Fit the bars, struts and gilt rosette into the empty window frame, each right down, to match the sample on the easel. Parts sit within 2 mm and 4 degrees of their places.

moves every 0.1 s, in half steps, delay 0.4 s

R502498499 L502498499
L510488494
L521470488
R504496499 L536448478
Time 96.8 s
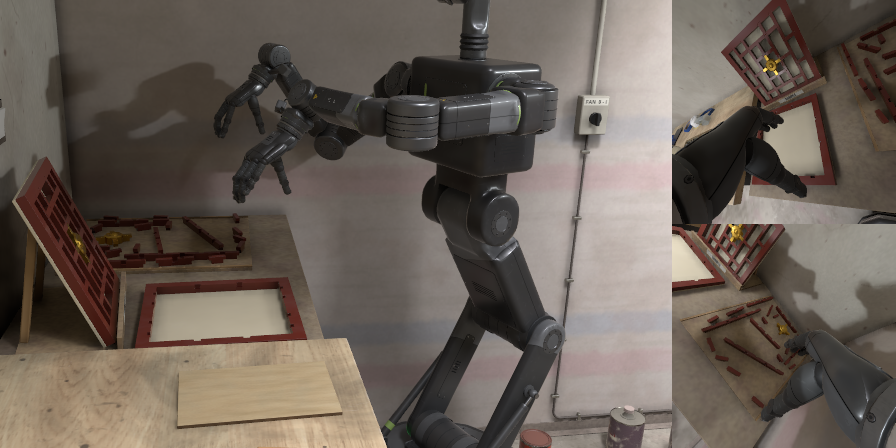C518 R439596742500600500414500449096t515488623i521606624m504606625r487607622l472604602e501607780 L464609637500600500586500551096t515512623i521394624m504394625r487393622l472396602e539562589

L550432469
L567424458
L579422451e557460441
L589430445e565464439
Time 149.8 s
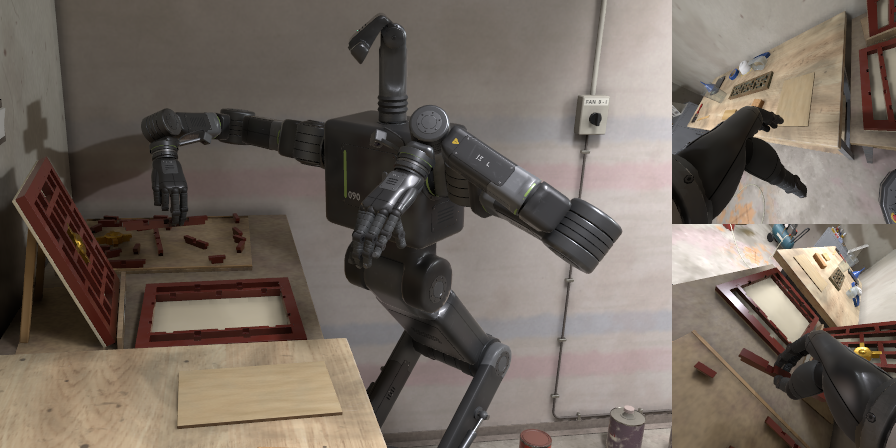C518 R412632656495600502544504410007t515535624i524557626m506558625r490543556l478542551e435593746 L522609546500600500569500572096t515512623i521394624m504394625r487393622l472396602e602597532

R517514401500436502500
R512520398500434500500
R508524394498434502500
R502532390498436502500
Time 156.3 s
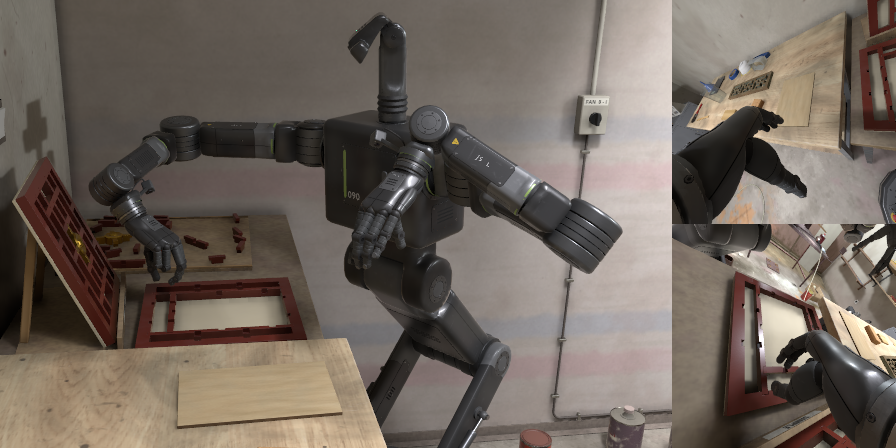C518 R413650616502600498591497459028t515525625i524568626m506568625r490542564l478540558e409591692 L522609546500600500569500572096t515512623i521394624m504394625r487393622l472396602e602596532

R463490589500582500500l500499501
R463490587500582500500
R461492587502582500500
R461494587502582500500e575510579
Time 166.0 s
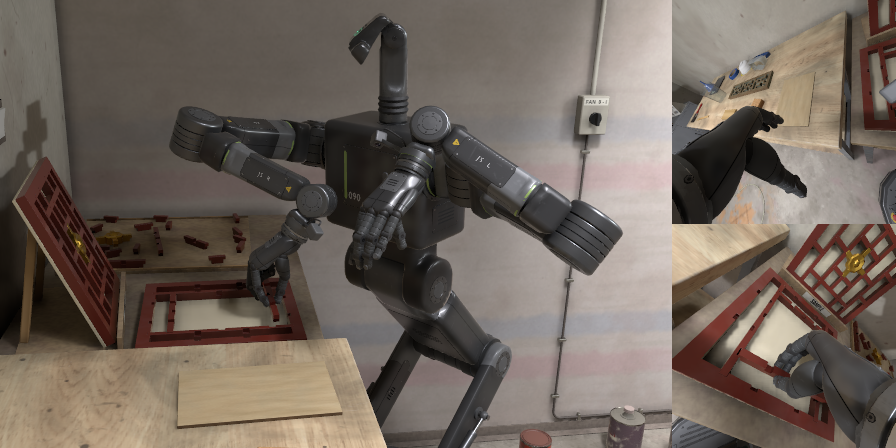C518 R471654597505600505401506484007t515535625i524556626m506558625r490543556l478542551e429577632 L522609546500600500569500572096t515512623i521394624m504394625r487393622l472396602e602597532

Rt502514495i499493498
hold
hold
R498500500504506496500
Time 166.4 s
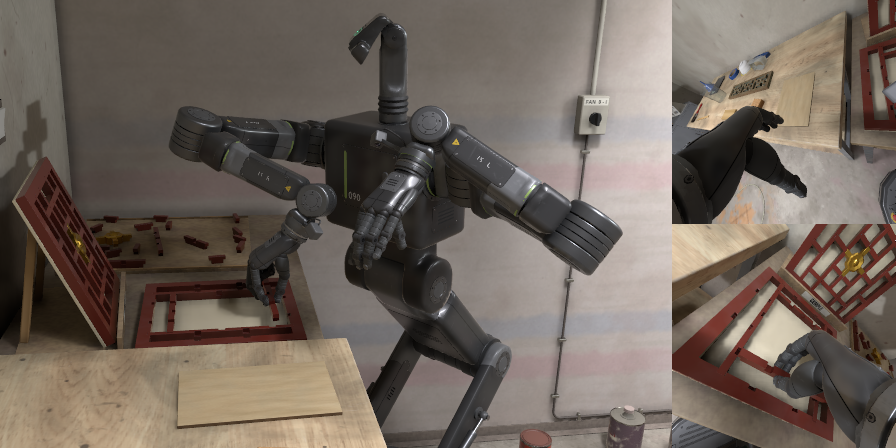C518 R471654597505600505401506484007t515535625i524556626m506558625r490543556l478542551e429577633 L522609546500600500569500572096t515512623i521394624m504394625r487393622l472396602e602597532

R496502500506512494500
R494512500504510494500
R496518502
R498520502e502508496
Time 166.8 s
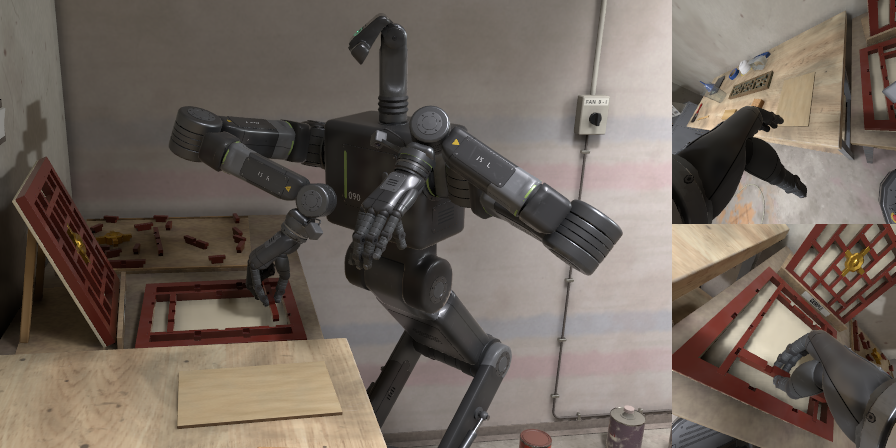C518 R471654597505600505401506484007t515535625i525556626m506558625r490543556l478542551e429577633 L522609546500600500569500572096t515512623i521394624m504394625r487393622l472396602e602597532

R500514502e506504494
R502508498498500500500
R502506496496500500500
R502508500494500498500
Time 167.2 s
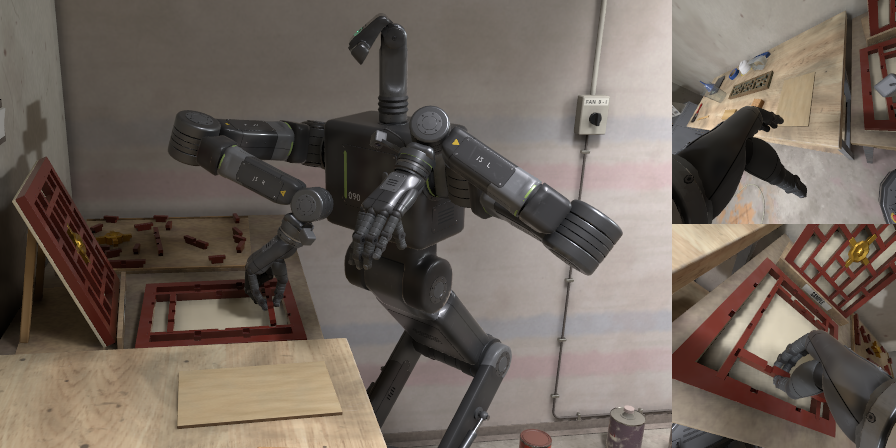C518 R470657597509599508401509490007t515535625i525556626m506558625r490543556l478542551e428580633 L522609546500600500569500572096t515512623i521394624m504394625r487393622l472396602e602597532

R498508504492500498500
R494504504
R492506502
R490506502502500502500
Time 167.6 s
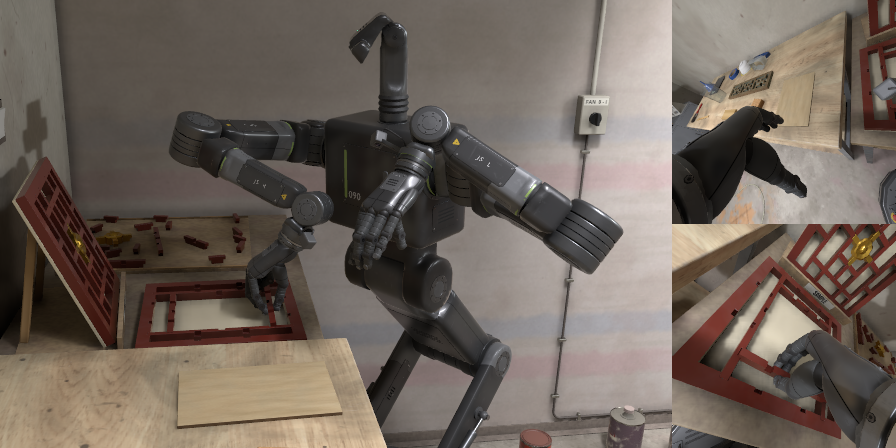C518 R471659596509599506401509490007t515535624i525556626m506558625r490543556l478542551e429580632 L522609546500600500569500572096t515512623i521394624m504394625r487393622l472396602e602596532

R490504500502500506500
R492504500500498510500
R494504500498498512500
R500504502494498512500
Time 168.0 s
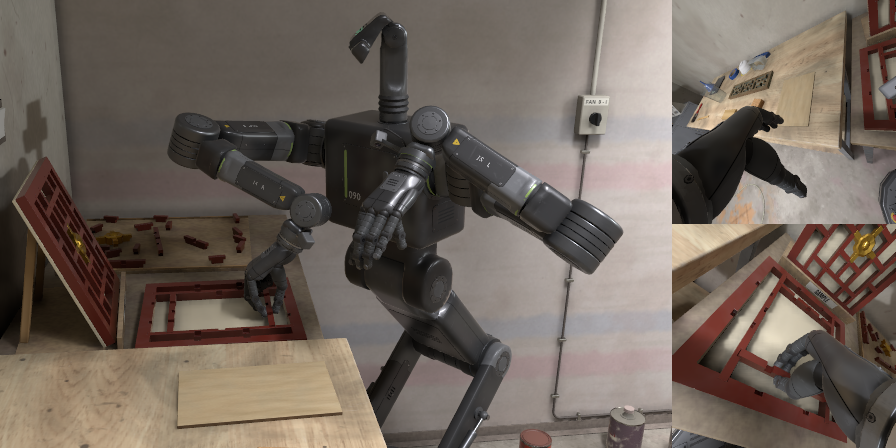C518 R470660597509600503401510489007t515535624i525556626m506558625r490543556l478542551e428581633 L522609546500600500569500572096t515512623i521394624m504394625r487393622l472396602e602596532

R504502504494498512500i499496498
R504504504
R502504502
R500504502
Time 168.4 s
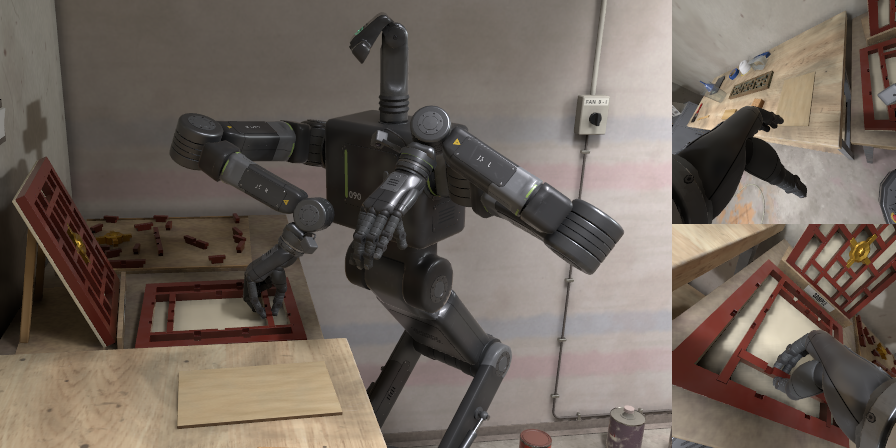C518 R469661596503600503401504488007t515533625i524555625m506556625r490543556l478542551e429581632 L522609546500600500569500572096t515512623i521394624m504394625r487393622l472396602e602596532

hold
hold
Rt501507498i499497499m500497498
R500502502t500499500i500499500m500499500
Ri500501500m500501500
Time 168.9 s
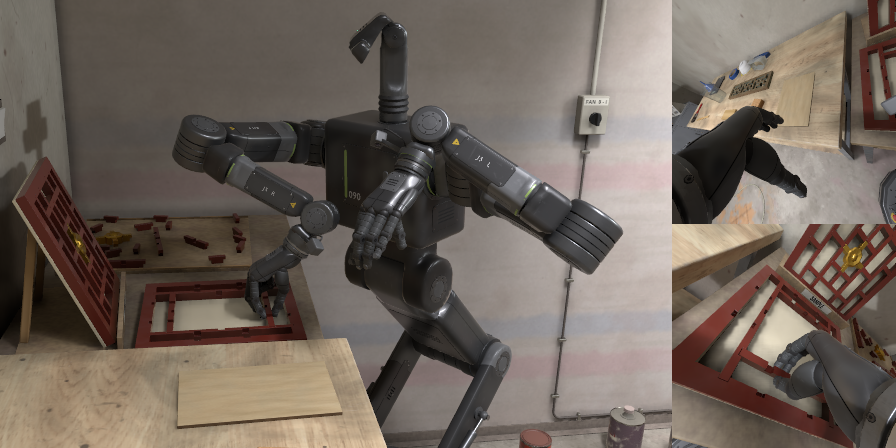C518 R470661596499600501401499488007t515534624i524556625m506557625r490543556l478542551e431582629 L522609546500600500569500572096t515512623i521394624m504394625r487393622l472396602e602596532

R500500502t500499500i500502500m500502500
R500498502t500498500i500503500m500502500
R498492502t500497500i500503500m500503500
R496474504t500493500i500509500m500508500r500498504l500499503
R486456510500496500500i500509500m500508500r500499504
R455444528500482500500i499507500r500498507l501498506e460446561
R418446547498466500500t501499500e432440614
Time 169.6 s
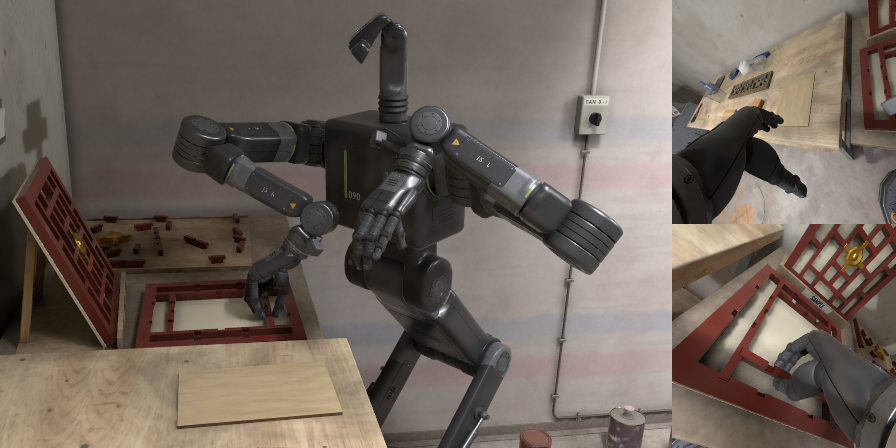C518 R470661596499600501401499488012t514532625i524558626m507559625r490543556l478542551e431582629 L522610546500600500569500572096t515512623i521394624m504394625r487393622l472396602e602596532

R388454566498454498500r500500503l500500503e414446671
R377466576500450498500r500500502l500500502e419460711
R377474576500448500500r500500502
R380480574500450500500
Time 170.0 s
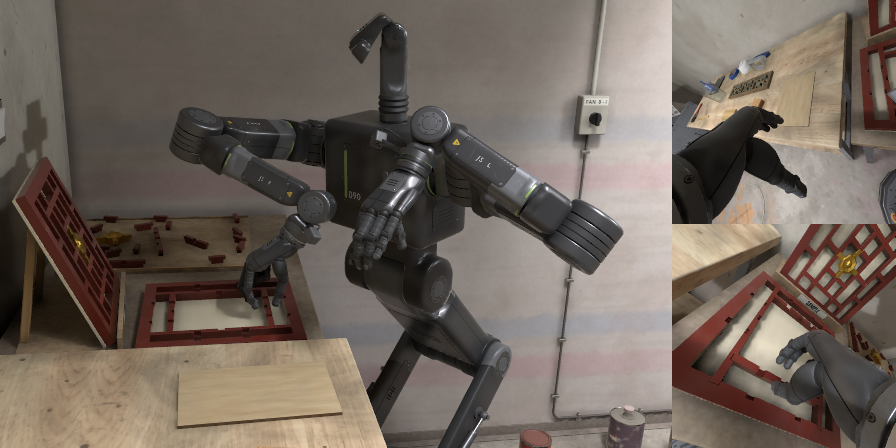C518 R467655598499600501401499483027t514525625i524567626m507567625r490541560l478540555e428576634 L522610545500600500569500572096t515512623i521394624m504394625r487393622l472396602e602596532

R380484572500448500500r500500502l501500501e501534748
R376490574500448500500e532552737
R378492572500450502500
R386496568498452500500
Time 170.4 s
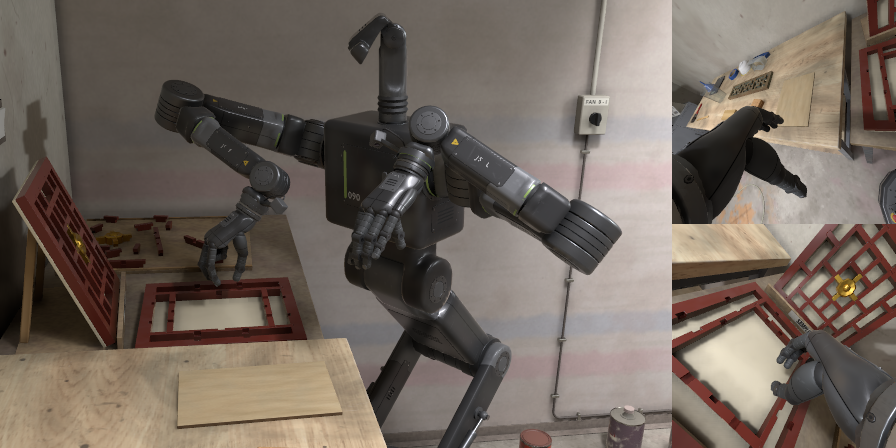C518 R444648611500600500412500453028t515525625i523568626m507568625r490541564l478539558e413568672 L522610546500600500570500572096t515512623i521394624m504394625r487393622l472396602e602597532

R392498564500454500500
R390500564500454500500
R390500564500454502500
R388502564500452502500
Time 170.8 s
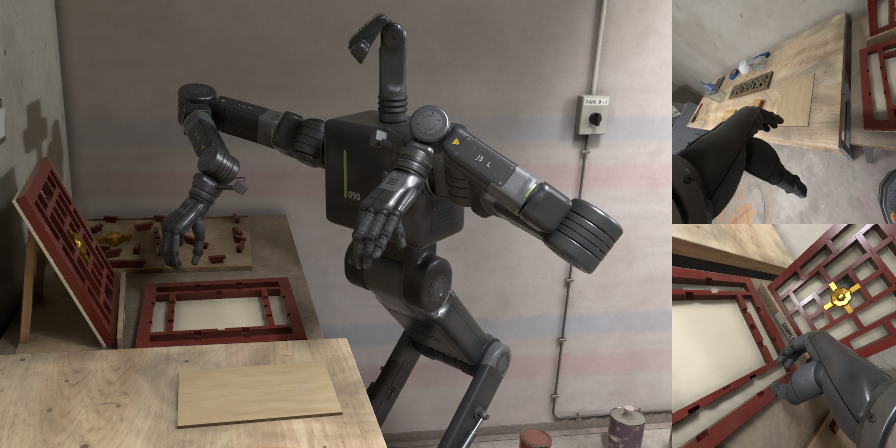C518 R421645625500600500433500426028t515525625i523568626m507568625r490541566l479539559e417577718 L522609546500600500569500572096t515512623i521394624m504394625r487393622l472396602e602596532

R388506566500450502500
R384510568502450500500
R380514570502448500500e473488463 Le500500502
R382518566500448502500
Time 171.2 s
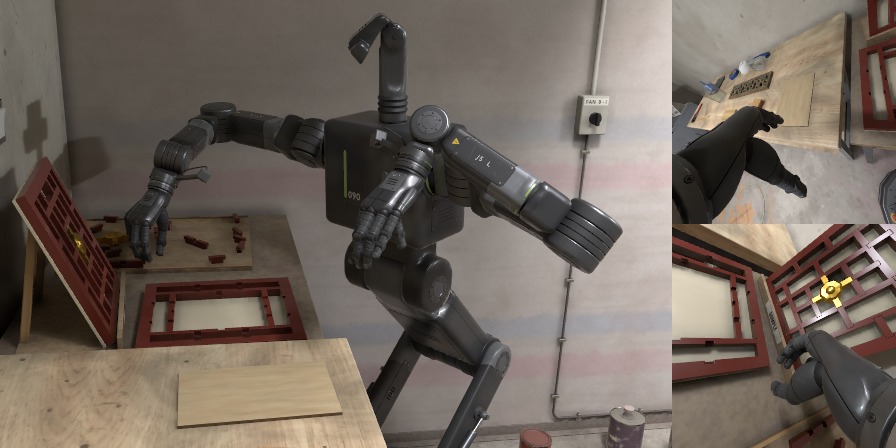C518 R399645638501600500458500409028t515525625i523568626m507568625r490541566l479539559e426589736 L522609546500600500569500572096t515512623i521394624m504394625r487393622l472396602e602596532

R394530560500452500500
R414534547498462502500
R451536526500478502500
R478530513
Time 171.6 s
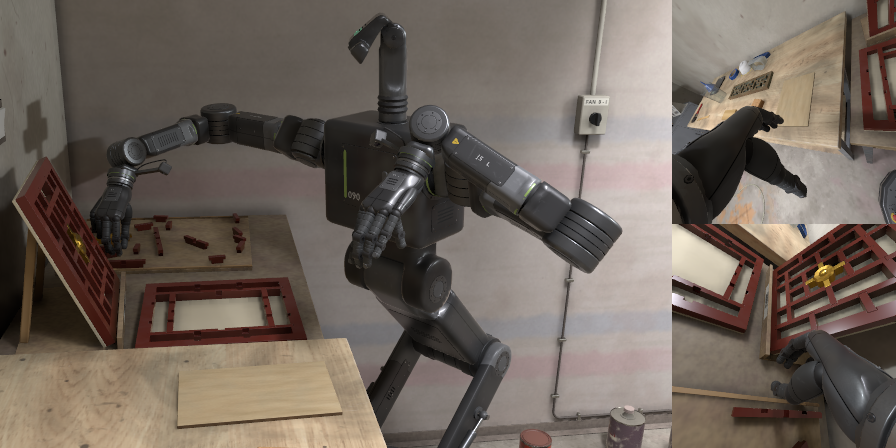C518 R377647651501600501489501401028t515525625i523568626m507568625r490541566l479539559e425589734 L522609546500600500569500572096t515512623i521394624m504394625r487393622l472396602e602596532

R496516504
hold
R502498500
hold
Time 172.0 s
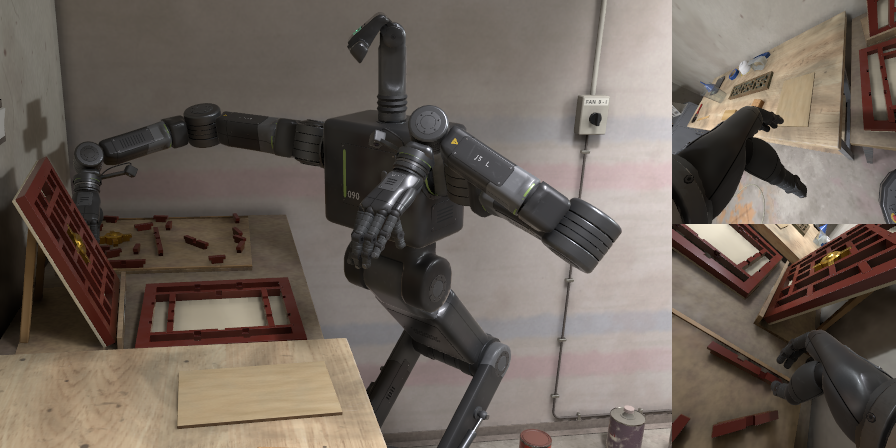C518 R360654660501600500514499401028t515525625i523568626m507568625r490541566l479539559e417589722 L522609546500600500569500572096t515512623i521394624m504394625r487393622l472396602e602596532

hold
hold
R502498498
R504496496
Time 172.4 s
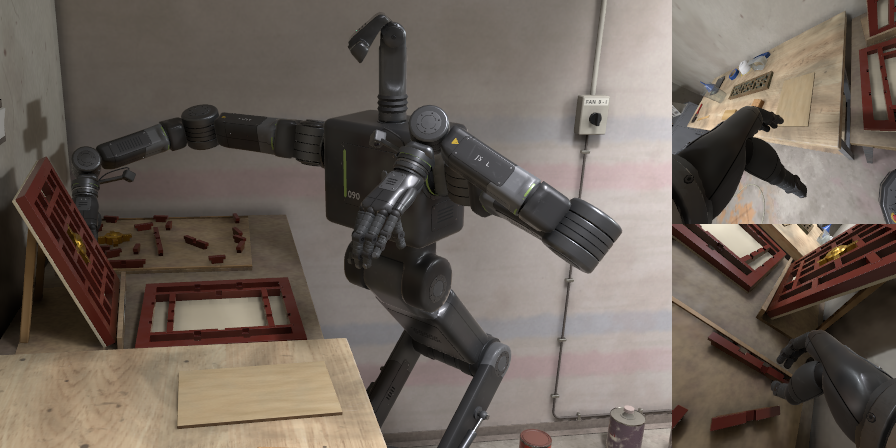C518 R360656661500600500515500401028t515525625i523568626m507568625r490541566l479539559e417589721 L522609546500600500569500572096t515512623i521394624m504394625r487393622l472396602e602596532

hold
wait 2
R504512500t500506500i500495500m500496501
R504522502
R504524502t500506500i500494500m500495500
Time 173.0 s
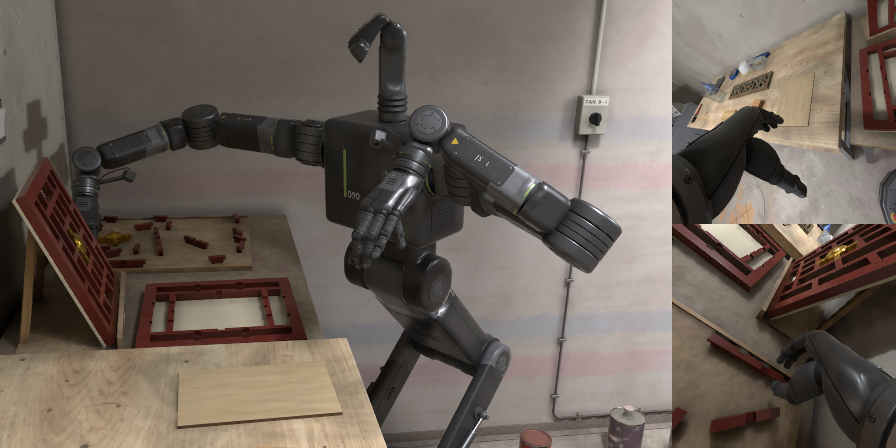C518 R360656660500600500515500401028t515525625i523568626m507568625r490541566l479539559e417589721 L522609546500600500569500572096t515512623i521394624m504394625r487393622l472396602e602596532

R502514500t500505500i500494500m500494500
Rt500505500i500494500m500494500
Rt500505500i500494500m500494500
Ri500494500m500494500
Rt500504499i500498499m500498499
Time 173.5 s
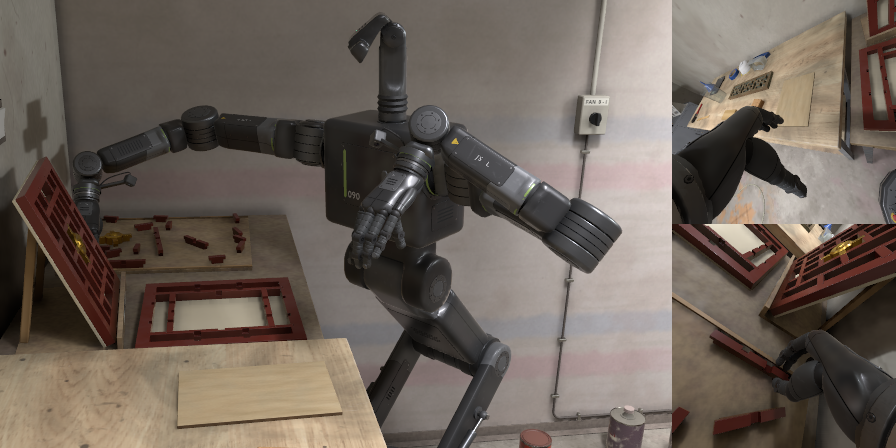C518 R360659661500600500515500401018t515531625i524563626m507564626r490541566l479539559e417590721 L522609546500600500569500572096t515512623i521394624m504394625r487393622l472396602e602596532

Rt501510497i499496498m499497498r500500498l500500498
Rt501515494i499495497m499495496r500500497
Rl501500497
Rt501514495i498492497m500492496r500500497
